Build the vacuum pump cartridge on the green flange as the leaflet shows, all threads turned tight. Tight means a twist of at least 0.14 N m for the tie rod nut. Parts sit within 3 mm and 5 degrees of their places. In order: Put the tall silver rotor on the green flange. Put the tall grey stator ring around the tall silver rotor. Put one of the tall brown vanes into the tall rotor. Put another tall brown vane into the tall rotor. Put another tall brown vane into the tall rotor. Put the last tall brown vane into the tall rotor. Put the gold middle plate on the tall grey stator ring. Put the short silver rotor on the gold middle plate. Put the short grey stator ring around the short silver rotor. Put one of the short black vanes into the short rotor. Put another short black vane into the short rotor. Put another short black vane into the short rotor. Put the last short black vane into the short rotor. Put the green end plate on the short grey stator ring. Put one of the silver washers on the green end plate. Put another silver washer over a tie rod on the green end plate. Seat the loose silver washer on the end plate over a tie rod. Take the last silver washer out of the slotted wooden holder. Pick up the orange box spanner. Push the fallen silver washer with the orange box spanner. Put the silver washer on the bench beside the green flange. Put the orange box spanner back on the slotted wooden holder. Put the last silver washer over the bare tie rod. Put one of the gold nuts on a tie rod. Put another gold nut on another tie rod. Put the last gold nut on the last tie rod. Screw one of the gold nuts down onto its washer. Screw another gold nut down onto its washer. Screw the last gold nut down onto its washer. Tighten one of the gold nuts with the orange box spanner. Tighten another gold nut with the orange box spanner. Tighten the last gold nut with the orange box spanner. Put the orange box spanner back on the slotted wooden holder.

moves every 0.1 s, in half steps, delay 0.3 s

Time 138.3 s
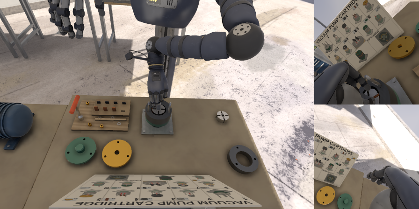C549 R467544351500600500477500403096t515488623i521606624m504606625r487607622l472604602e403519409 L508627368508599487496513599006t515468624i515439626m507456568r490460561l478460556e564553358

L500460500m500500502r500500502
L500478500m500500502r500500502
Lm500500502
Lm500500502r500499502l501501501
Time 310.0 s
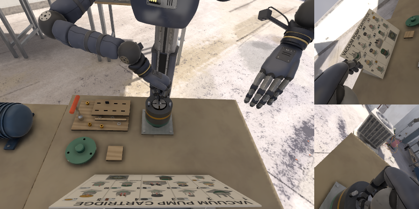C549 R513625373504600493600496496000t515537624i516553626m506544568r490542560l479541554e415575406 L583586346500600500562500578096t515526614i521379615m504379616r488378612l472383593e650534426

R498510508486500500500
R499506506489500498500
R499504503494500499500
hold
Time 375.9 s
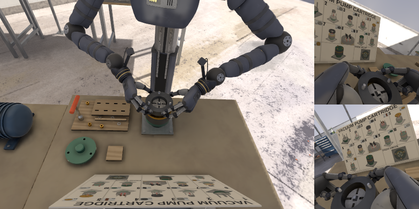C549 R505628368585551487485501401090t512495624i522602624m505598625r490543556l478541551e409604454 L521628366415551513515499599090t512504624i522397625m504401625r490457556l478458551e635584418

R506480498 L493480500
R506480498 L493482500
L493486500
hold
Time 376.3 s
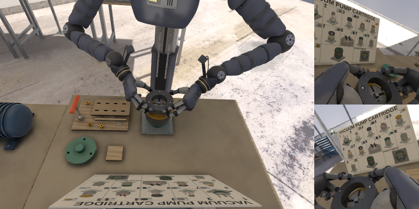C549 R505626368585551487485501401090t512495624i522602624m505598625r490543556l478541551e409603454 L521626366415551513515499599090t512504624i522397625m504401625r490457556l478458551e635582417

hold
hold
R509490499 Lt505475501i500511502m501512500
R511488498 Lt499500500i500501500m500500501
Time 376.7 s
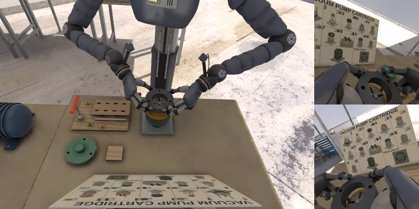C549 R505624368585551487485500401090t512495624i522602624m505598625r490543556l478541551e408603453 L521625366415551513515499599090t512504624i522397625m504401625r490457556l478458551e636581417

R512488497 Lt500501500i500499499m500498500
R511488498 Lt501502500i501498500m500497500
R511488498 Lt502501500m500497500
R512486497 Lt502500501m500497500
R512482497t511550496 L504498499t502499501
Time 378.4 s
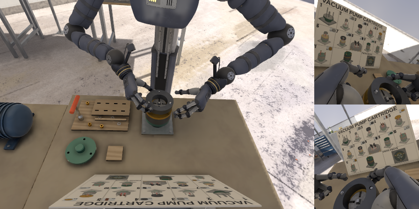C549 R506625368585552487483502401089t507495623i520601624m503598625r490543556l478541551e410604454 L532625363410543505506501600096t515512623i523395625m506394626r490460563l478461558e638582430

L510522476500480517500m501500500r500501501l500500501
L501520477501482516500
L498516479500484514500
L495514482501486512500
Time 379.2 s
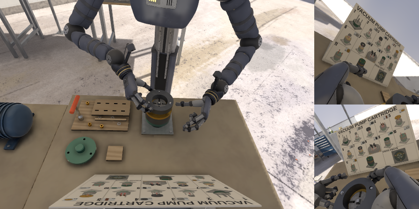C549 R505625368585552487483502401089t507495623i520601624m503598625r490543556l478541551e410604454 L535633354404521481481500598096t515512623i523395625m507394626r490460566l479461560e622602448

hold
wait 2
L506498501
hold
hold
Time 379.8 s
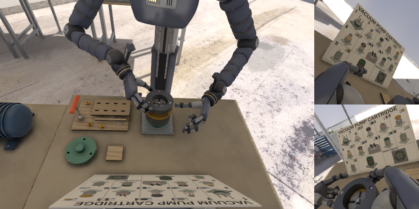C549 R505625368585552487483502401089t507495623i520601624m503598625r490543556l478541551e410604454 L535633353404521481481500598096t515512623i523395625m507394626r490460566l479461560e621602448

hold
L501504502498500508500
L498510501496500519500
L493512500496498522500
L487508499497498517500
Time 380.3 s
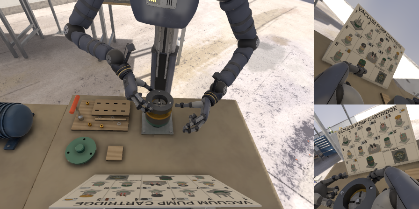C549 R506625368585552487483502401089t507495623i520601624m503598625r490543556l478541551e410604454 L535633353403518481481500598096t515512623i523395625m507394626r490460566l479461560e621602448

L481504501497500509500
L479502502
L481500501
L483500500
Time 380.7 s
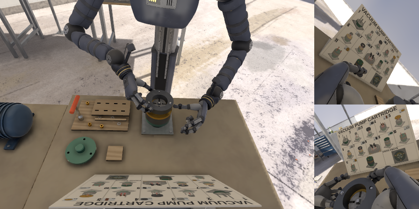C549 R505625368585552487483502401089t507495623i520601624m503598625r490543556l478541551e410604453 L532634353402506480480500598096t515512623i523395625m507394626r490460566l479461560e614607449

L486500500
L491500501
L494500502
L496498501
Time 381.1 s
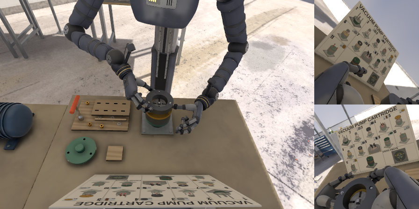C549 R505625368585552487483502401089t507495623i520601624m503598625r490543556l478541551e410604454 L527634353402505480480501598096t515512623i523395625m507394626r490460566l479461560e611609449

L496498501
hold
L501500502
hold
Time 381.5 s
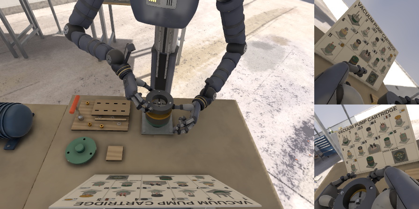C549 R506625368585552487483502401089t507495623i520601624m503598625r490543556l478541551e410604454 L526634353402506480480500598096t515512623i523395625m507394626r490460566l479461560e610610449

L508500502
L517500500t501500500
L527500501e512492507
L534500501e516490506
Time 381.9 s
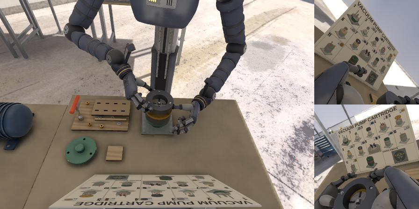C549 R505625368585552487483502401089t507495623i520601624m503598625r490543556l478541551e410604454 L526634353402505481481501598096t515512623i523395625m507394626r490460566l479461560e610610449

L535498498e520488501
L532498493501502502500t499500500e522486490
L514500485501514502500e530484455
L496500476500526500500e535478420
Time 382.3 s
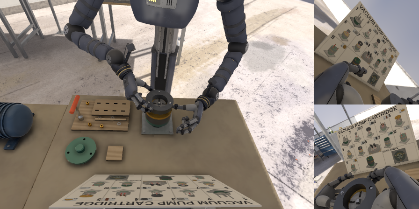C549 R506625368585552487483502401089t507495623i520601624m503598625r490543556l478541551e410604453 L532634353402506480480500598096t516512623i523395625m507394626r490460566l479461560e614607449

L487500470500530500500
L484500470500532500500
R511478498 L481500472500532500500
L479500469500530500500
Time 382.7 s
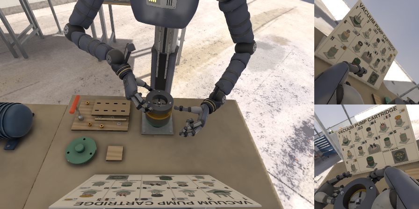C549 R506625368585552487483502401089t507495623i520601624m503598625r490543556l478541551e410604454 L532634349400505496496500600096t515512623i523395625m507394626r490460566l479461560e620603435

L474500469500532500500
L469498473499532498500
L466498475499530498500
L461498478500530500500
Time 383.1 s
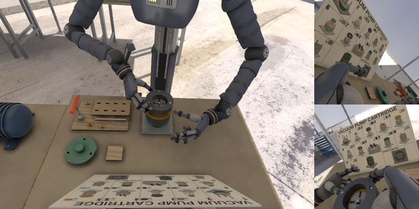C549 R505625368585552487483502401089t507495623i520601624m503598625r490543556l478541551e410604454 L526634343402504521521500598096t515512623i523395625m507394626r490460566l479461560e619599414

L457498483502532499500
L457500486499532498500
L456500491499530498500
L457500498500530500500
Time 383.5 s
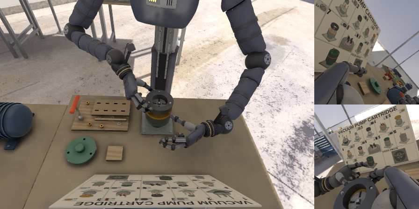C549 R506625368585552487483502401089t507495623i520601624m503598625r490543556l478541551e410604454 L519634339409505540540500592096t515512623i523395625m507394626r490460566l479461560e610597398

L459498504500532500500
L461498507500532500500
L465498509500530500500
L472500512500528500500
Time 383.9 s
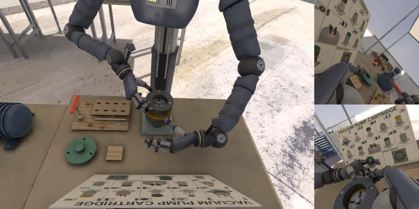C549 R506625368585552487483502401089t507495623i520601624m503598625r490543556l478541551e410604454 L508634338423505563564500577096t515512623i523395625m507394626r490460566l479461560e595596386

L484498508498518501500
hold
hold
L504500502500500500500
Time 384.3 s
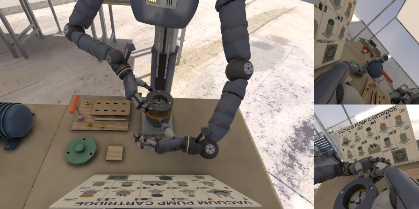C549 R505625368585552487483502401089t507495623i520601624m503598625r490543556l478541551e410604454 L502634341436505577577500564096t515512623i523395625m507394626r490460566l479461560e581594379

hold
hold
L503498508
L504498517
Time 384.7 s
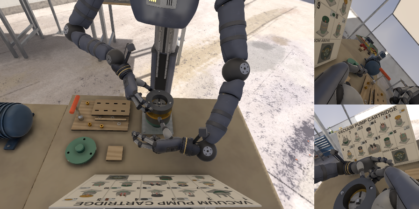C549 R505625368585552487483502401089t507495623i520601624m503598625r490543556l478541551e410604454 L502634341437505577578500563096t515512623i523395625m507394626r490460566l479461560e581594379

L505500521
L503500519
L501498516500500500500
L502498513
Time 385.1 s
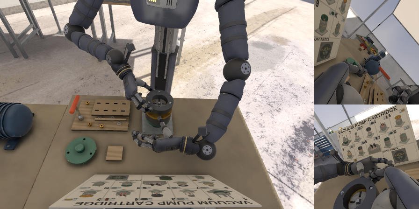C549 R505625368585552487483502401089t507495623i520601624m503598625r490543556l478541551e410604454 L502634343437505577578500563096t515512623i523395625m507394626r490460566l479461560e585595381

L502498511
L501500509
L503500508
L503500508
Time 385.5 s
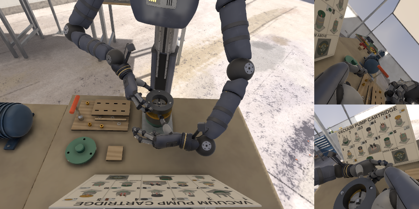C549 R505625368585552487483502401089t507495623i520601624m503598625r490543556l478541551e410604454 L502634346437505577578500563096t515512623i523395625m507394626r490460566l479461560e588595382

L503498508
L503498508
hold
L502500503
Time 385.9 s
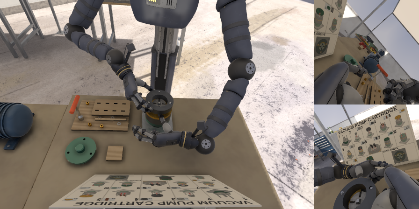C549 R505625368585552487483502401089t507495623i520601624m503598625r490543556l478541551e410604454 L502634348437505577577500563096t515512623i523395625m507394626r490460566l479461560e589596383

hold
hold
L501498497
L502498489
L504498481
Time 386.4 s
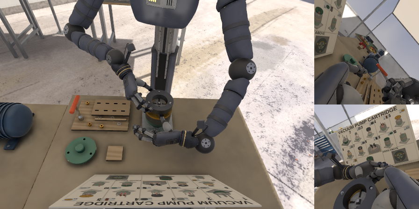C549 R505625368585552487483502401089t507495623i520601624m503598625r490543556l478541551e410604454 L502635348437505578578500563096t515512623i523395625m507394626r490460566l479461560e589596383

L504498473
L501498470
L503498472
L503498483
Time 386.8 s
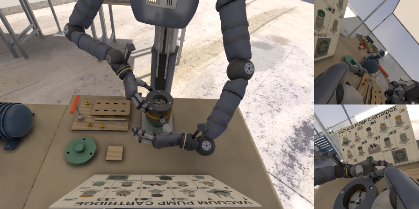C549 R505625368585552487483502401089t507495623i520601624m503598625r490543556l478541551e410604454 L502634344437505577578500563096t515512623i523395625m507394626r490460566l479461560e585595381

hold
hold
hold
L513494498496492498500
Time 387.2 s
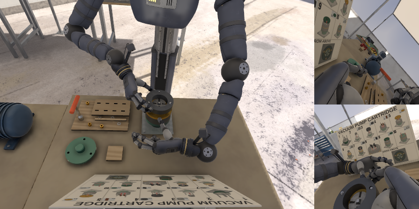C549 R505625368585552487483502401089t507495623i520601624m503598625r490543556l478541551e410604454 L502634340437505577578500563096t515512623i523395625m507394626r490460566l479461560e580594379

L524486496494484495500
R512480497 L533476495492478491500
R512482497 L539470493489472491500
R511484498 L544470494489468488500
L545470496489466488500
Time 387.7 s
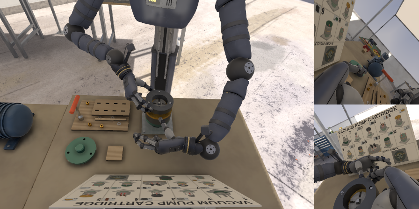C549 R505625368585551487483502401089t507495623i520601624m503598625r490543556l478541551e410604454 L505633339431510572572500569096t515512623i523395625m507394626r490460566l479461560e593593382

R511486498 L546468500491466487500
R511488498 L546468503491466487500
R511490498 L547470505493468486500
R512492497 L547472505493468486500
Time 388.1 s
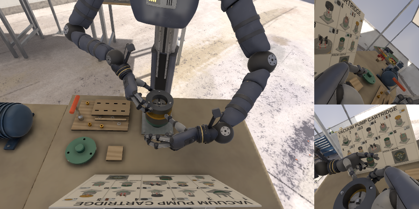C549 R505625368585551487483502401089t508495623i520601624m503598625r490543556l478541551e410604454 L514627337418522552553500585096t515512623i523395625m507394626r490460566l479461560e615587391

R512494497 L547472505494466485500
R512494497 L548472506495466486500
R512496497 L548474506497468485500
R512498497 L548474506499468484500
